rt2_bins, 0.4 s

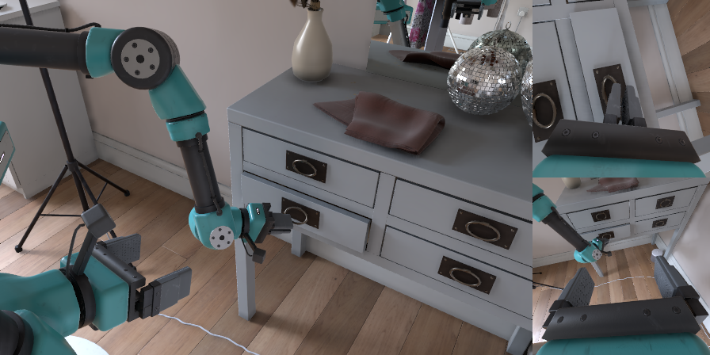R 464 -305 860, 77 55 -30, 60 -80 7, 94. L 740 43 576, 97 5 -25, -26 27 -93, 7. Camera 515 -730 1290, 18 79 -58, 97 -22 0

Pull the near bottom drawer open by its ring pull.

0 128 128 128 128 128 128 0 91 92 128 128 128 128 255
